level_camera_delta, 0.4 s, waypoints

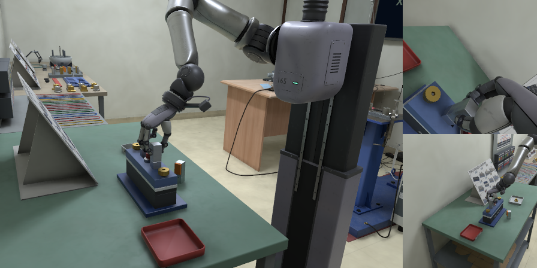R -99 295 762, 0 100 -1, -87 0 -50, 16, tips 12 25 104, 17 53 105, 4 53 105, -9 34 53. Base. Camera 436, 2 31 95, 100 -5 0

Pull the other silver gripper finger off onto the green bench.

R500492501500500500485t507544471i499475488m499476486r500500497 B500500500
